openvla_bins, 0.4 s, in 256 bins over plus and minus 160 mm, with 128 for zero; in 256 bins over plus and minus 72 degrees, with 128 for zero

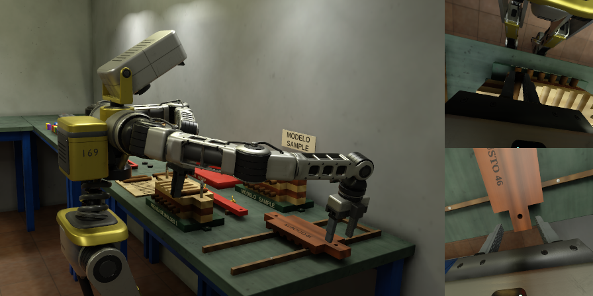R 322 239 1223, -14 92 36, 85 -8 52, 68. L -152 145 1444, -20 98 10, -52 -19 83, 17. Base. Camera 1400, 3 -98 -19

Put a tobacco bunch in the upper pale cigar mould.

128 128 128 128 128 128 157 128 132 129 128 128 128 34 128 128 128
